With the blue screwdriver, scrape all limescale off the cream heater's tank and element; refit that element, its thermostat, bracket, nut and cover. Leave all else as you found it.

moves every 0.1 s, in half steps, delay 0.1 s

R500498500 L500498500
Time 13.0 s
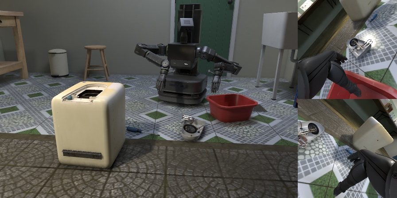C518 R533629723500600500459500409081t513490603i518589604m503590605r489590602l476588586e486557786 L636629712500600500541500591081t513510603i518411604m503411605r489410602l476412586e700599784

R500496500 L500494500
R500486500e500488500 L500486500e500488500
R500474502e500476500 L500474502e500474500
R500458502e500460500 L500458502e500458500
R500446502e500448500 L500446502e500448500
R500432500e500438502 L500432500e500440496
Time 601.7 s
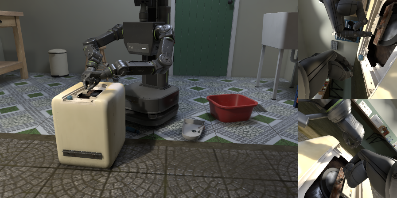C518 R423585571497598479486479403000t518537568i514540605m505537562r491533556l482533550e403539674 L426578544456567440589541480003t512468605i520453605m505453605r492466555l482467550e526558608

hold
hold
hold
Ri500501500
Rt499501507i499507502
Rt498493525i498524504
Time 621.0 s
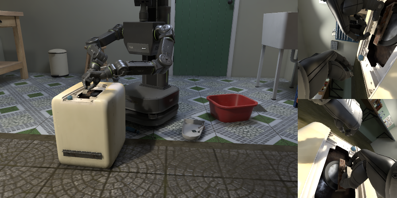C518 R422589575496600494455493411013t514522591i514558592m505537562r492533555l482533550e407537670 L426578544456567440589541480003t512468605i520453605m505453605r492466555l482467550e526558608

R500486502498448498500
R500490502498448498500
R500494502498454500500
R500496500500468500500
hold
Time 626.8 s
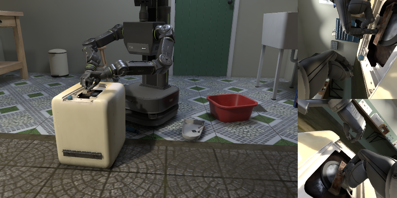C518 R420590573497598479485479403000t517537567i514540605m505537562r492534555l481532550e401540676 L426578544456567440589541480003t512468605i520453605m505453605r492466555l482467550e526558608

R525498491
R526500501
R521500510i500499500
R508500515i500501500
R494500515i500499500
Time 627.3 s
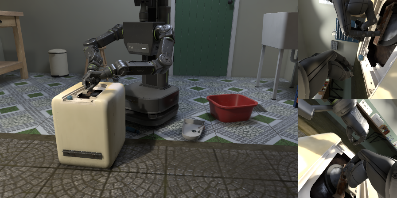C518 R424590572497598479485479403000t517537567i514540604m505537562r492534555l481532550e403540674 L426578544456567440589541480003t512468605i520453605m505453605r492466555l482467550e526558608

R484498512i500501500
R479498510i500502501
R479498504
R480498498i500501500
R489498491i500499500
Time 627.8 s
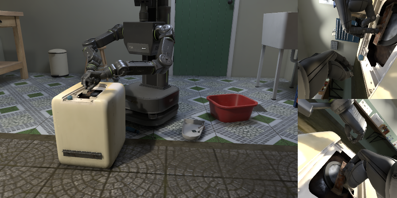C518 R421590574497598479485479403000t517537567i515542605m505537562r492534555l481532550e401541676 L427578544456567440589541480003t512468605i520453605m505453605r492466555l482467550e526558608

R500498486
R514498487i499501500
R525498491
R524500501i499500500
R521500510i500501501
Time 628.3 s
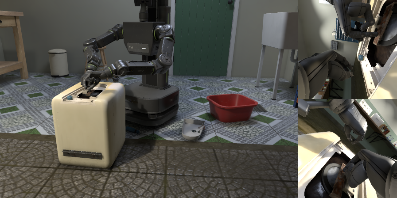C518 R422590572497598479485479403000t517537567i514541605m505537562r492534555l481532550e403540675 L426578544456567440589541480003t512468605i520453605m505453605r492466555l482467550e526558608

R508500515
R496498516i500499500
R484498512i500499500
R479498510
R479498504
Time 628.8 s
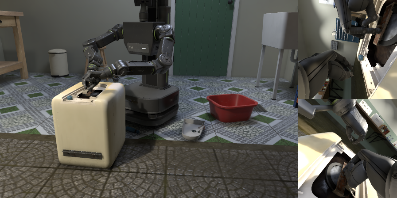C518 R423590574497598479485479403000t517537567i514541605m505537562r492534555l481532550e402541676 L426578544456567440589541480003t512468605i520453605m505453605r492466555l482467550e526558608

R480498498e498492498
R489498491i500498499e505488493
R500498486e514492485
R514498485
R525498491
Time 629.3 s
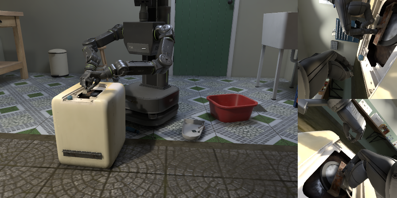C518 R420590572497598479485479403000t517537567i515538604m505537562r492534555l481532550e402540675 L426578544456567440589541480003t512468605i520453605m505453605r492466555l482467550e526558608

R526498501
R521498510
R508498515
R494500515
R484500514
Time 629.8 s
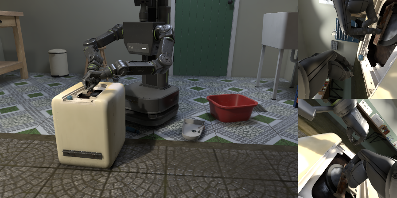C518 R424590573497598479485479403000t517537567i515538604m505537562r492534555l481532550e403540675 L426578544456567440589541480003t512468605i520453605m505453605r492466555l482467550e526558608

R479500510
R479498504
R480498498i500502501
R489498493
R499498488
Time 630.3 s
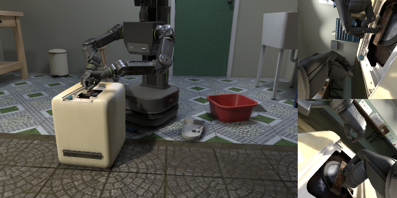C518 R421591574497598479485479403000t517537567i515540605m505537562r492534555l481532550e401540676 L426578544456567440589541480003t512468605i520453605m505453605r492466555l482467550e526558608

R514498487i500501500
R523498489i499500500
R521498494
R514500498i500499500
hold
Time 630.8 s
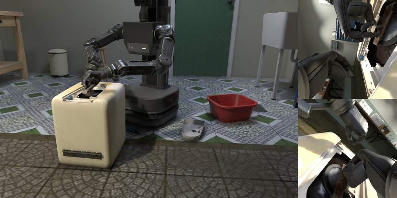C518 R423590572497598479485479403000t517537567i514541605m505537562r492534555l481532550e404540674 L426578544456567440589541480003t512468605i520453605m505453605r492466555l482467550e526558608

hold
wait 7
R503498506
R507498513
R500500516
R492500517
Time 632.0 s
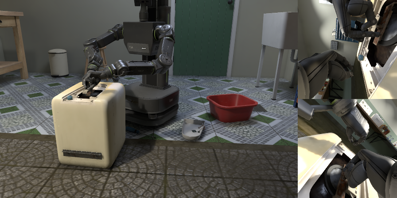C518 R424590572497598479485479403000t517537567i514540605m505537562r492534555l481532550e404541674 L426578544456567440589541480003t512468605i520453605m505453605r492466555l482467550e526558608

R484500514
R479500510
R479500504
R480500498
R487498490i500498499
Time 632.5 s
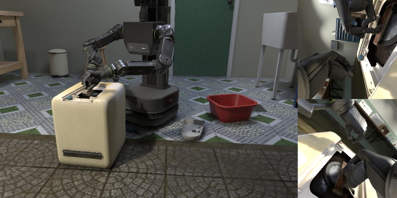C518 R422590574497598479485479403000t517537567i514542605m505537562r492534555l481532550e401541676 L427578544456567440589541480003t512468605i520453605m505453605r492466555l482467550e526558608

R498498486i500498499
R514500485e518494482
R525500491i500499500
R526500501
R521500510
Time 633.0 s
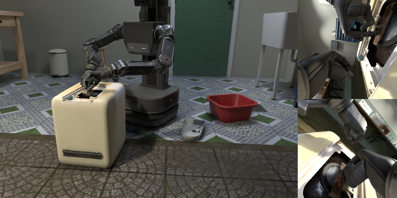C518 R421590572497598479485479403000t517537567i515538604m505537562r492534555l481532550e403540674 L426578544456567440589541480003t512468605i520453605m505453605r492466555l482467550e526558608

R508498515i500501500
R496498516i500502501
R486498513i500501500
R481498510
R479500504i499501500
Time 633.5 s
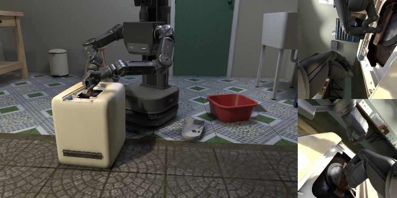C518 R423591574497598479485479403000t517537567i515539604m505537562r492534555l481532550e402540676 L426578544456567440589541480003t512468605i520453605m505453605r492466555l482467550e526558608

R478500497i499502501
R485500492
R497498488
R514498487i500501500
R525498489
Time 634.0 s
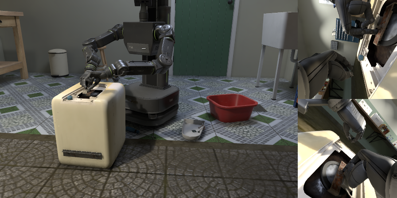C518 R420591573497598479485479403000t517537567i514540604m505537562r492534555l481532550e402540676 L426578544456567440589541480003t512468605i520453605m505453605r492466555l482467550e526558608

R523498495
R514498498
Ri500501500
hold
Ri500501500
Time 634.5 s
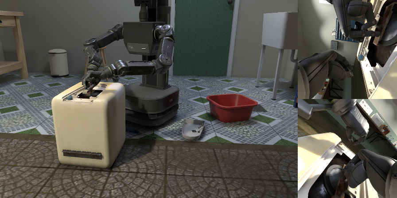C518 R423591571497598479485479403000t517537567i515538604m505537562r492534555l481532550e404540674 L426578544456567440589541480003t512468605i520453605m505453605r492466555l482467550e526558608

Ri500501500
Ri499502501
hold
Ri499503501
Ri500502501
hold
R500496502
R500474502i500502500
R500448502
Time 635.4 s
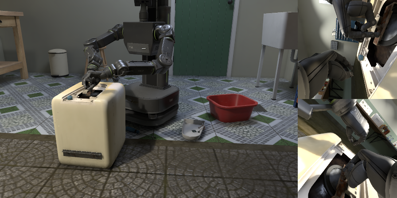C518 R423590571497598479485479403000t517537567i515540605m505537562r492534555l481532550e404540674 L426578544456567440589541480003t512468605i520453605m505453605r492466555l482467550e526558608

R502446502i499500500
R502462502
Ri500499500
hold
hold
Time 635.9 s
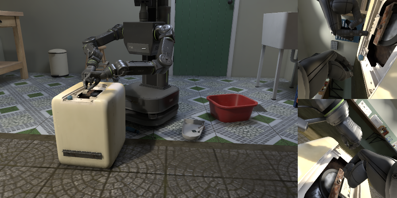C518 R424583571497598479485479403000t517537567i514541605m505537562r492534555l481532550e402537674 L426578544456567440589541480003t512468605i520453605m505453605r492466555l482467550e526558608

hold
hold
Rt500500506i499506502
Rt499494523i498522504
Rt497475536i498538502l501500500
Rt496459531i499541498
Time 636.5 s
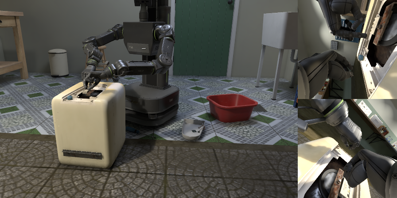C518 R424583571497598479485479403000t517536581i513552607m505537562r492534555l481532550e402537674 L426578544456567440589541480003t512468605i520453605m505453605r492466555l482467550e526558608

Rt496458515i500530496
hold
Rt499487497
hold
hold
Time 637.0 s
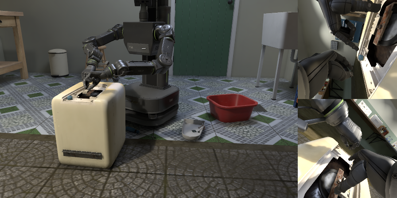C518 R424583571497598479485479403059t512491603i513587604m505537562r492534555l482532550e402537674 L426578544456567440589541480003t512468605i520453605m505453605r492466555l482467550e526558608

R498502504504490500500t500503501i500499501
R495508509510480501500t500510500i500493500e496486498
R493512511514472502500t500514495i500488494
R492514513516470500500t500514489i500487489
R492514513516468500500t500511487i500489487
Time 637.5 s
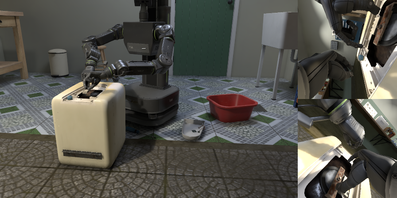C518 R423585573498599484495484401043t513501602i513577602m505537562r492534555l482532550e402536674 L426578544456567440589541480003t512468605i520453605m505453605r492466555l482467550e526558608

R492514513516470500500t501511491i501491492
R495510509512476499500t501511495i501490496
Rt501510498i501490499
Rt501509500i500494500
Rt500505499i501495498m500500499r500500499l501501499
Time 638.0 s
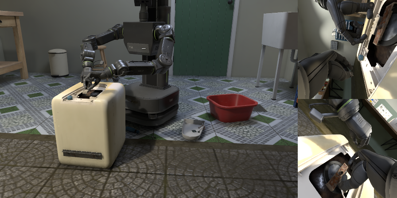C518 R422587575500600493511493401019t514517590i514561592m505537562r492534555l482532550e402535673 L426578544456567440589541480003t512468605i520453605m505453605r492466555l482467550e526558608

Rt499496500i500498500m500500501r500499500l501501500
Rt500498500i500497500m500500501r500500501
Rt500501500m500500501r500500501
Rt501503500
Rt501504500i500499500
